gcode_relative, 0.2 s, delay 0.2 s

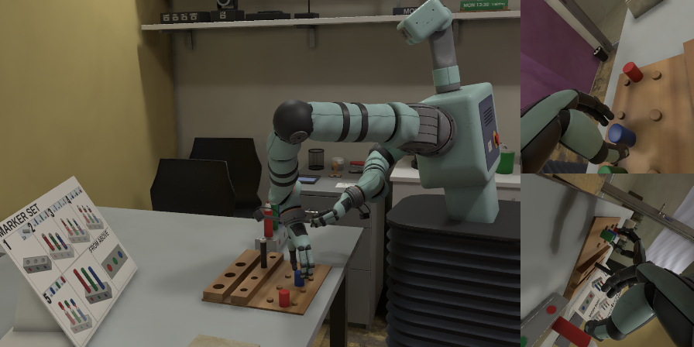R 389 130 95, 90 28 -34, -30 95 0, 44, tips 13 11 104, 20 67 105, 6 68 105. L 325 366 45, 0 0 -100, 81 -59 -1, 38, tips 13 -14 105, 20 -64 105, 6 -64 105. Base. Camera -231 1541 610, 48 -85 -24, -88 -48 -3

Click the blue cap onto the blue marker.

T1 G91 G1 X0.0 Y0.0 Z0.0 A0.0 B0.0 C0.0 S44.2
T2 G91 G1 X0.0 Y0.0 Z0.0 A0.0 B0.0 C0.0 S38.0
